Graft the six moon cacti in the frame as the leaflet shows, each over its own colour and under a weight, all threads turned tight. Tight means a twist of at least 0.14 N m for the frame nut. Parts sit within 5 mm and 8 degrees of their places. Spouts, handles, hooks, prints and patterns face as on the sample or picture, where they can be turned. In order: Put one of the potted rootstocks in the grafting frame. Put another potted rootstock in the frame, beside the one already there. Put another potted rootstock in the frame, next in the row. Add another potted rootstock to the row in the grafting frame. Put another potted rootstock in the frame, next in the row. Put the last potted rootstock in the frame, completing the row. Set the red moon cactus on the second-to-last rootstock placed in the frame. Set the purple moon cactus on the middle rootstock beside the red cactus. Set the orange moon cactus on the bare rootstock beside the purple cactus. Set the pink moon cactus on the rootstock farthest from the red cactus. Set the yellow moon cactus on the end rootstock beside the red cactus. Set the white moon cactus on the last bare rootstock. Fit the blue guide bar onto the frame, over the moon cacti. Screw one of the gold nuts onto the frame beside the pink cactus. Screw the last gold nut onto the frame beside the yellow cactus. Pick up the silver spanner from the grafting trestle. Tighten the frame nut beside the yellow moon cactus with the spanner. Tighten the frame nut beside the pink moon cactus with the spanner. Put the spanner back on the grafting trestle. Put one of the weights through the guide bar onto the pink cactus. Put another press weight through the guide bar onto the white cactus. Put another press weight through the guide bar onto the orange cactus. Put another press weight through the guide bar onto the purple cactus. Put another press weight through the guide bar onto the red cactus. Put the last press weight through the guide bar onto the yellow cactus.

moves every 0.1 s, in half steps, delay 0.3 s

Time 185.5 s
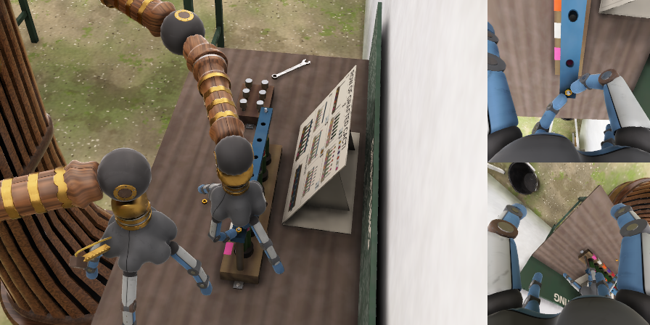C545 R449737411500600500517500598195t500390679i609500679m500609679r391500679e345679407 L491785478502599510572492569018t500519663i646500658m500481663r354500658e457705570

L497498506498440493500
L499496504500472497500
L496498502500494500500
hold
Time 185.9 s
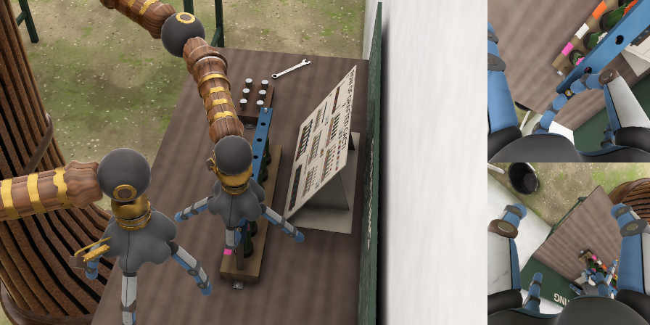C545 R449737411500600500517500598195t500390679i609500679m500609679r391500679e345679407 L491785478502599510512490599018t500519663i646500658m500481663r354500658e457707571

Lt500495500m500505500
hold
Lt500495500m500505500
Lt500499499m500502499
